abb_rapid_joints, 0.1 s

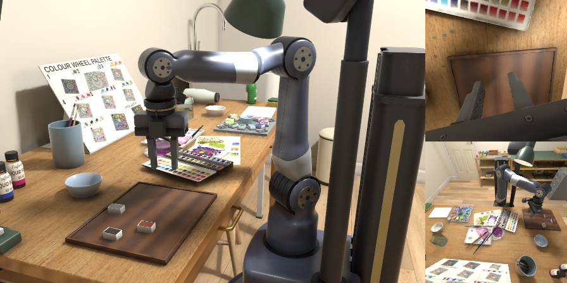R joints -45 11 74 0 96 122, 326 260 82, -1 -2 -100, -97 -22 1, 37. Torso joints 128. Base. Camera -57 970 402, 33 -89 -32, -94 -35 -1
MoveAbsJ [-44.5,10.7,74.3,-0.3,96.1,121.6], vmax, fine, tool0;
g_MoveTo 37.0;
Set_torso [128.0];
Set_base [0.0,0.0,0.0];

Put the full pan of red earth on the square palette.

MoveAbsJ [-51.1,15.6,68.7,0.0,96.4,130.2], vmax, fine, tool0;
Set_base [0.0,0.1,0.0];
